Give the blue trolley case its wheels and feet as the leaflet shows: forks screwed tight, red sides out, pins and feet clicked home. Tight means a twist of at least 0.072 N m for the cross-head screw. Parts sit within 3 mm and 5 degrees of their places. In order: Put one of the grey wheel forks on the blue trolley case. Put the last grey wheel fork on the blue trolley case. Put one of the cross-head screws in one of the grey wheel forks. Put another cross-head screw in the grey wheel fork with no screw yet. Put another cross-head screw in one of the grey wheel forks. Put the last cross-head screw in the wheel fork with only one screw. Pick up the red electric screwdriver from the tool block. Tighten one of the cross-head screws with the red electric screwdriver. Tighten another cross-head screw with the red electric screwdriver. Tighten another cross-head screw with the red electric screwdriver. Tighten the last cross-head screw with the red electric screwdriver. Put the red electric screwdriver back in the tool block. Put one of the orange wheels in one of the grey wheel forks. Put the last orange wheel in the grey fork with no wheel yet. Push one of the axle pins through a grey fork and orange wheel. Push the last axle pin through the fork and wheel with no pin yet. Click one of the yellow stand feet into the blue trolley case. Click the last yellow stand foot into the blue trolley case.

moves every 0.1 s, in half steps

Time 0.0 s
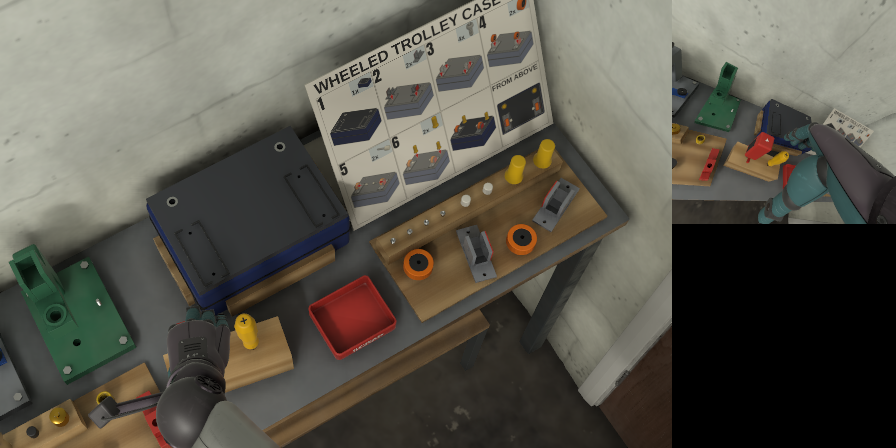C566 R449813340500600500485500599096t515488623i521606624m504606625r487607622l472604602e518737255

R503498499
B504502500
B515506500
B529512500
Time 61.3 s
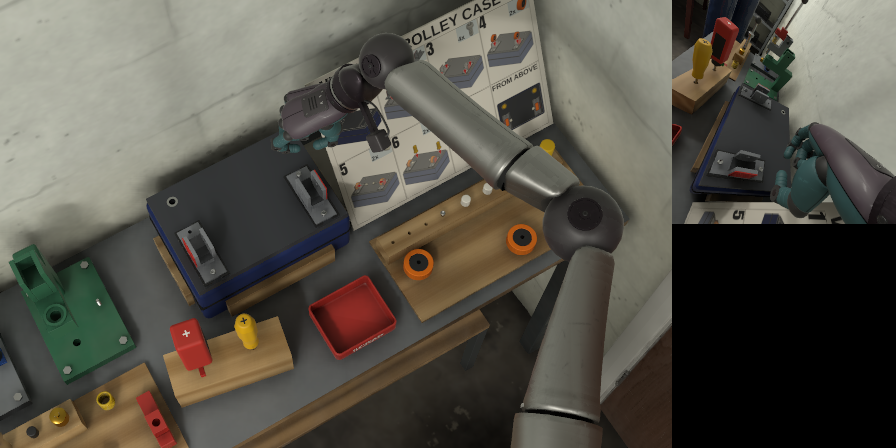C566 R486837436496600506401497484009t518530607i518564608m506543574r490540566l478539559e575785376

R601470484498510499500e585478472
R613506483497514498500e598500465
R616540481497516498500e599514464
R613560483497518498500
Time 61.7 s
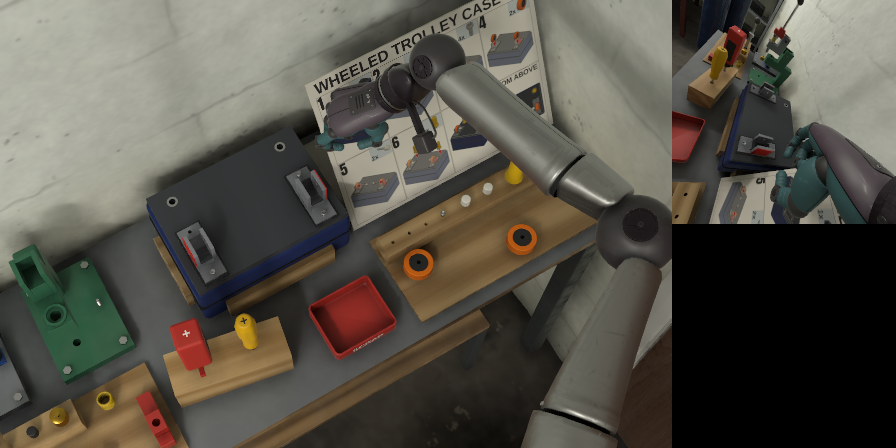C566 R504836433497600505400497491009t518530607i518564608m506543574r490540566l478539559e591783370

R606576484497518498500
R599584483494520499500
R594590484494520499500
R588596486497520498500e561542465
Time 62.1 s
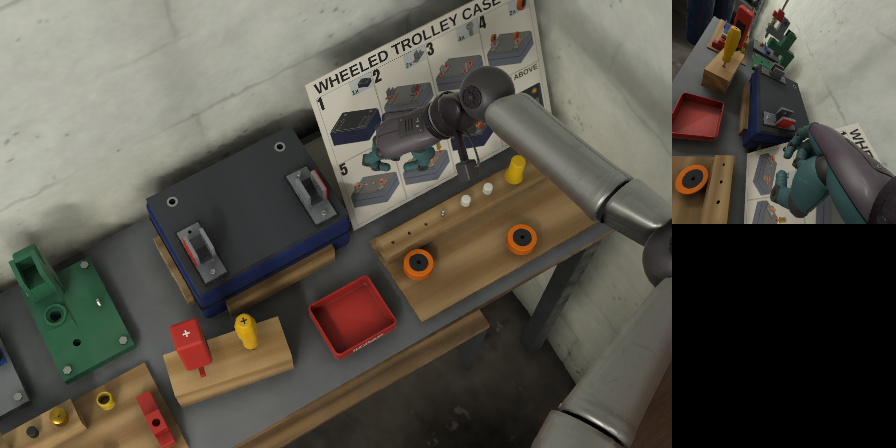C566 R521850431498600503400498503009t518530607i518564608m506543574r490540566l478539559e605787363

R583600487497518498500
R577604486497518498500
R566600489497516498500
R554594489498514499500
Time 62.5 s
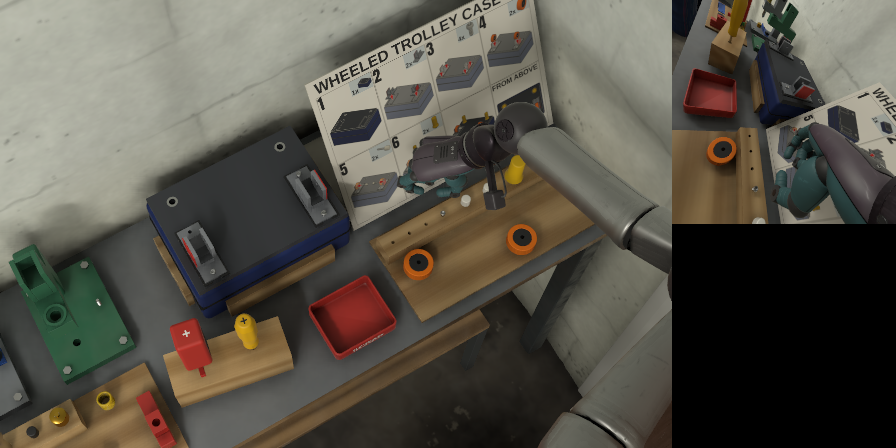C566 R535868429499600501401499514009t518530607i518564608m506543574r490540566l478539559e613795358

R536576493
R521556496500506500500
R508530498
Re502512501
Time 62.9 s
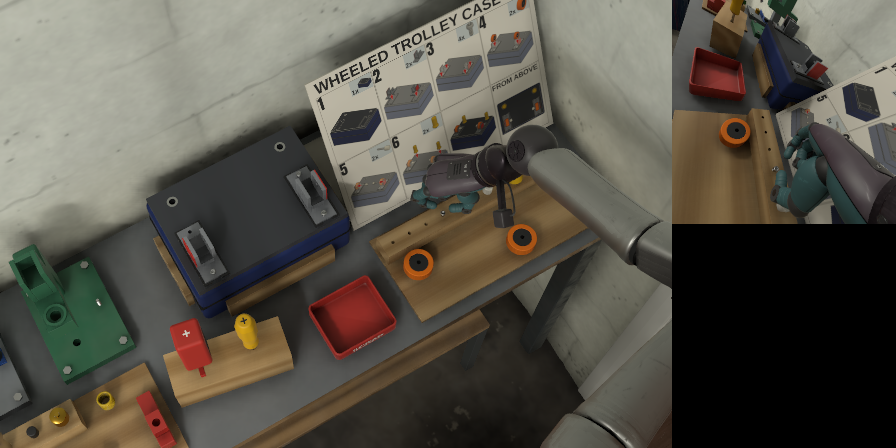C566 R540879428499600500402499518009t518530607i518564608m506543574r490540566l478539559e615800357

hold
hold
hold
R499510497499500497500
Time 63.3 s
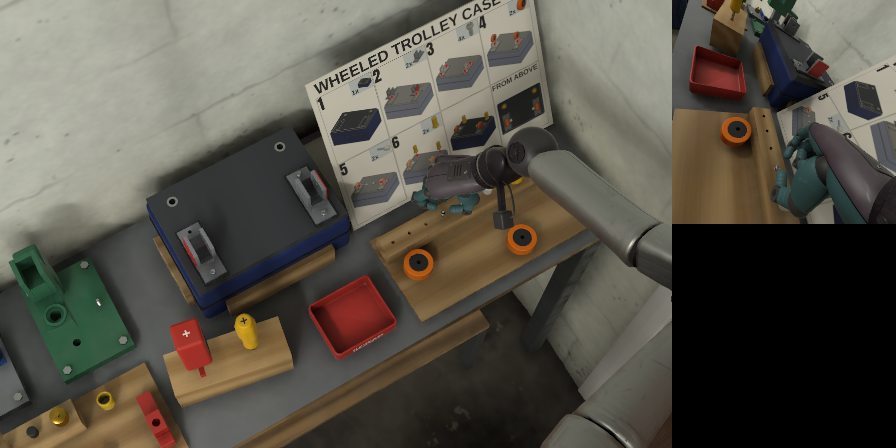C566 R540879428499600500402499518009t518530607i518564608m506543574r490540566l478539559e615801356

R497520496
R497526496
R498524499
hold
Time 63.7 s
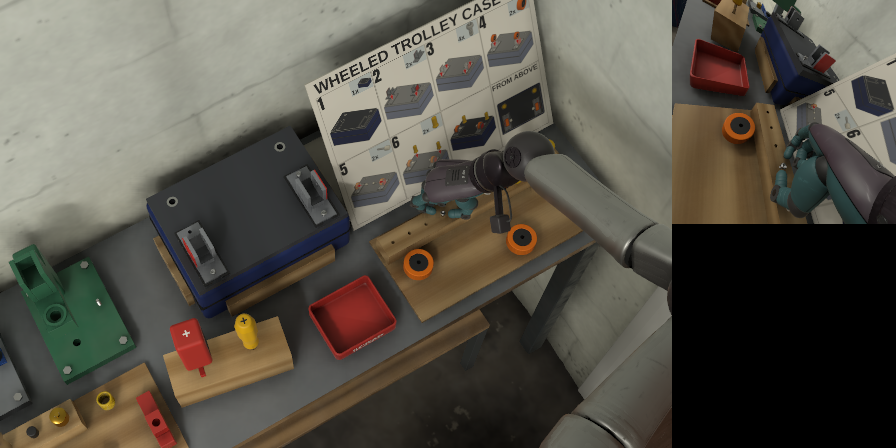C566 R540884428501600500402501518009t518530607i518564608m506543574r490540566l478539559e614803357

R498508499
hold
R499500497
hold
Rt500505500i500496501
hold
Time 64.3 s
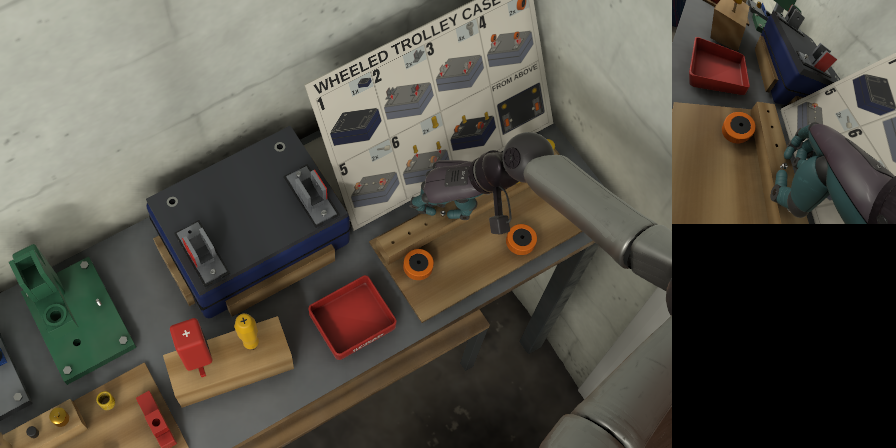C566 R540884428500600500402500518006t518532607i518562608m506543574r490540566l478539559e614803357

Ri500495501
Ri501495500
Rt500501500i501495500
Rt500501500i501495500
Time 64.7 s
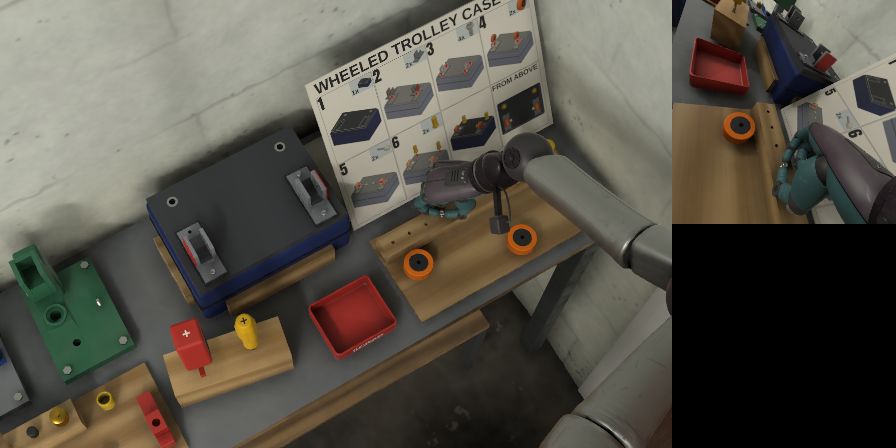C566 R540884428500600500402500518000t518535607i519557608m506543574r490540566l478539559e614803357

Rt499502500i500495500
Rt500500499i500499499m500500499r500500499
Rm500500498r500500498l501500499
Rm500500497l501500498
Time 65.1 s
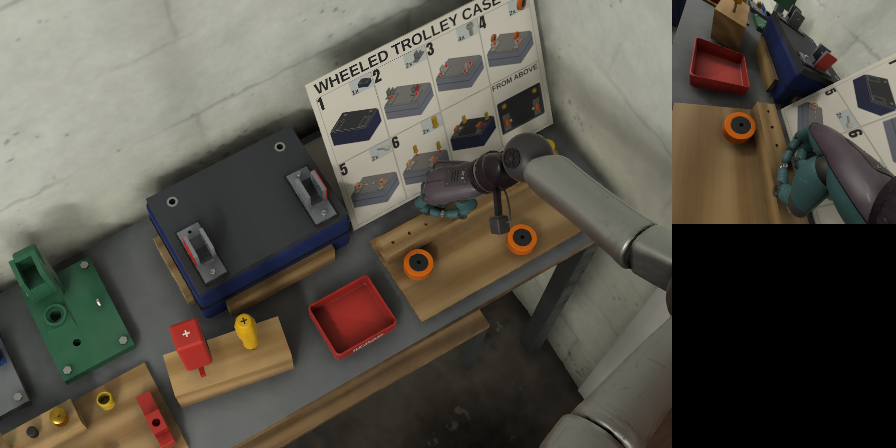C566 R540884428500600500402500518000t518534606i519556607m506543573r490540565l479539559e614803357

Rt500502499i500499500r500500498
Rl500500498
Rm500500499r500501498
hold
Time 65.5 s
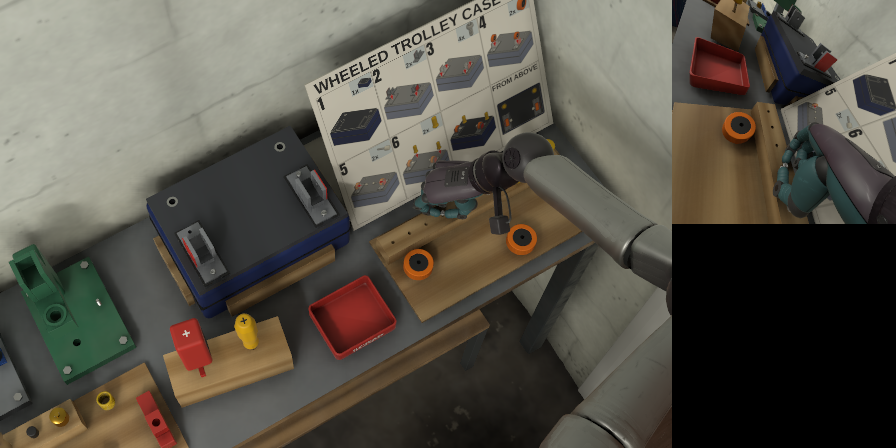C566 R540884428500600500402500518000t517535606i519556607m507543571r490541562l479539557e614803357

hold
R501490498
R499478497
R495464497500498500500
R486452497500496500500e500482500
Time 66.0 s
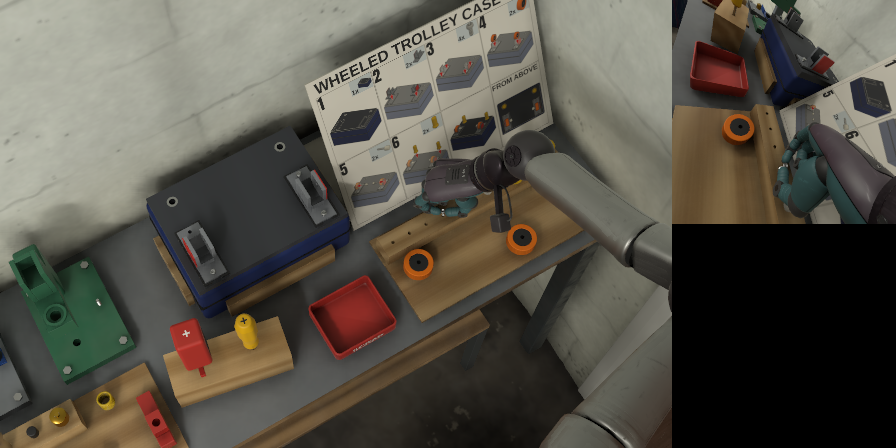C566 R540881427501600500402501518000t517535606i519556608m507543571r490541562l479539557e614801357

R464438494500494500500e489472508
R441426490500490500500
R416420487500488500500
R403416484500484500500
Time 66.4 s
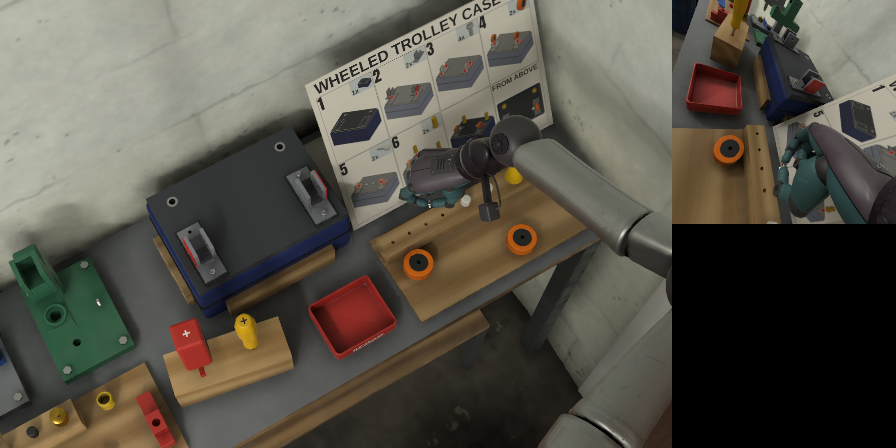C566 R531870426501600500401501513000t517535606i519556608m507543571r490541562l479539557e611795359

R393420481500482500500
R389424481500482500500e443468537
R385428481502482501500
R385434481500480500500
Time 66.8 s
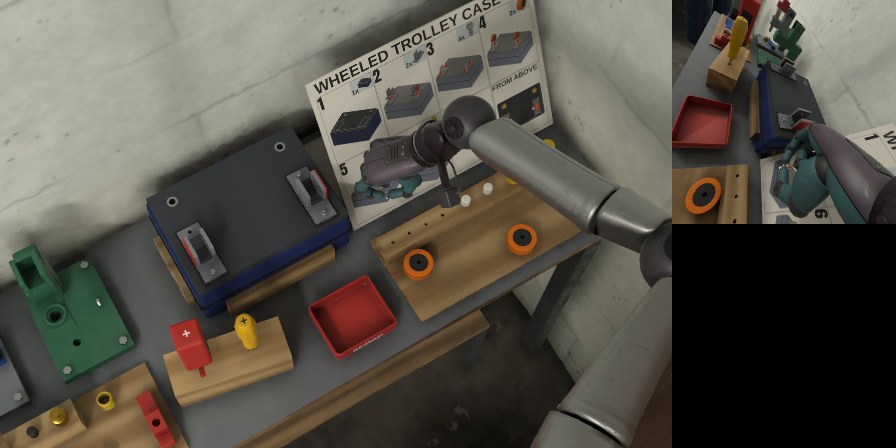C566 R512857424501600500400501503000t517535606i519556608m507543571r490541562l479539557e602788365

R383440480499480502500
R380440481499480502500
R378444480501480503500
R377448479502480501500e403490533
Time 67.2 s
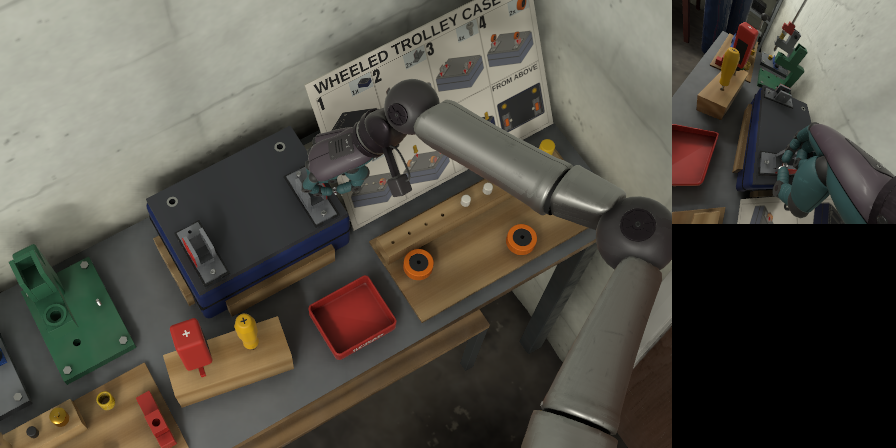C566 R492847421500600500400500490000t517535606i519556608m507543571r490541562l479539557e587784372

R377454479502482501500e398494530
R374460479500482500500e389500527
R372468478500484500500e385502520
R370476477500486500500
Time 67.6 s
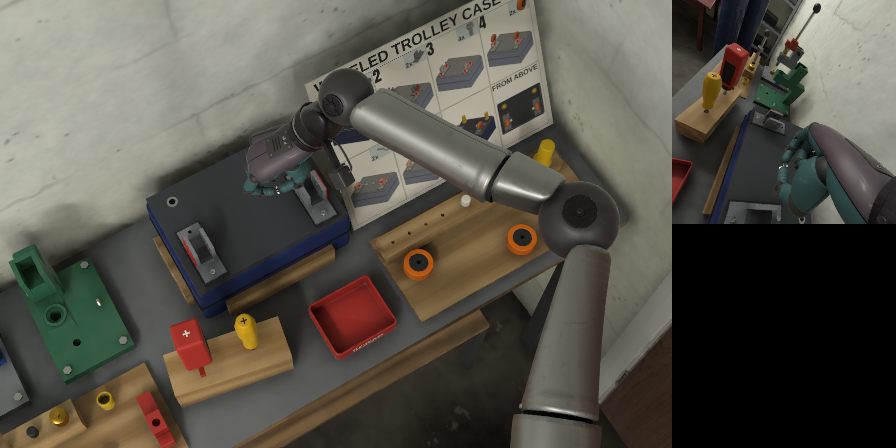C566 R470839418500600500402500479000t517535606i519556608m507543571r490541562l479539557e569783377

R370490477502490501500
R372506478
R383532480
R397556483
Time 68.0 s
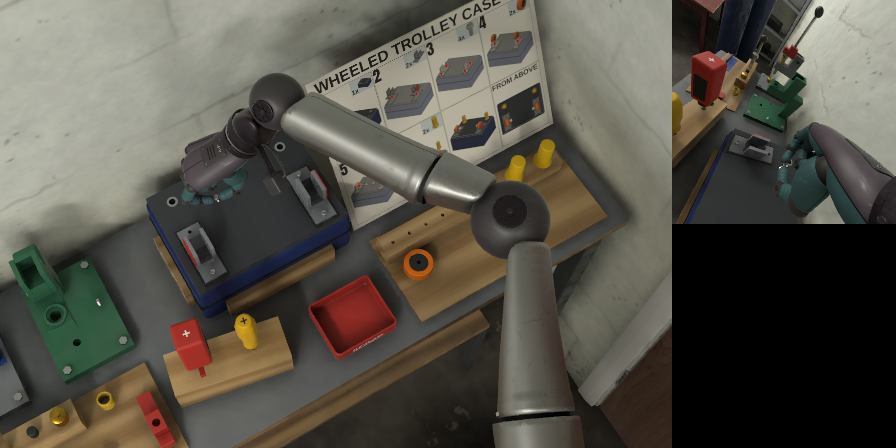C566 R447840414500600500403500475000t517535606i519556608m507543571r490541562l479539557e548785378

R425578487e423556498
R452590491
R478578494
R492558498
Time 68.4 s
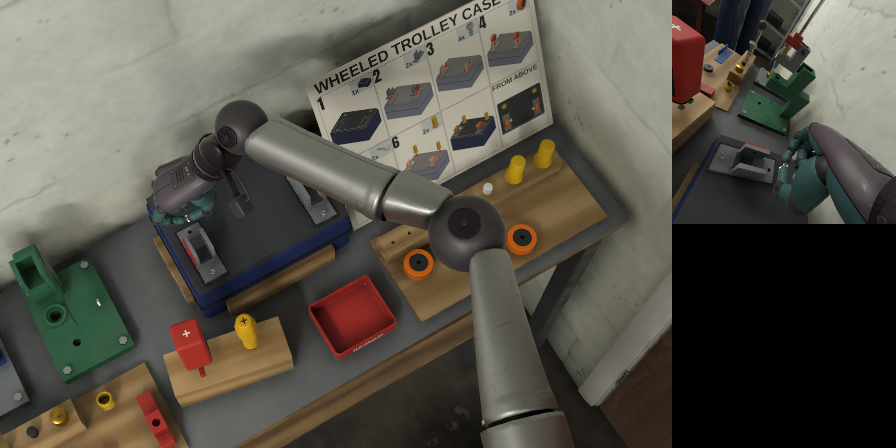C566 R436854413500600500403500475000t517535606i519556608m507543571r490541562l479539557e538794377

R499530497
hold
R504502497500500500500
hold
hold
